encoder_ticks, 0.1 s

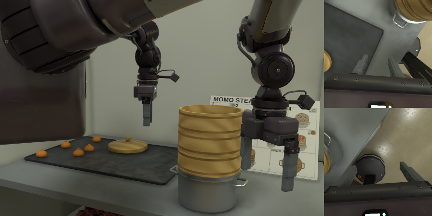R joints 114 39 -117 106 -74 15 154, 473 -177 182, 0 0 -100, 0 -100 0, 110. L joints 140 61 -137 128 -75 17 -57, 381 275 213, 0 0 -100, -44 -90 0, 51. Torso joints 765. Base. Camera 61 -628 400, 37 92 -15, 93 -38 1
3344,2490,716,3249,1208,2214,3805,110,3644,2739,485,3501,1191,2236,1401,51,765,0,0,2048

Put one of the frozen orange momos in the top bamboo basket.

3346,2490,717,3249,1205,2216,3805,110,3608,2838,452,3495,1175,2148,1312,51,763,0,0,2048
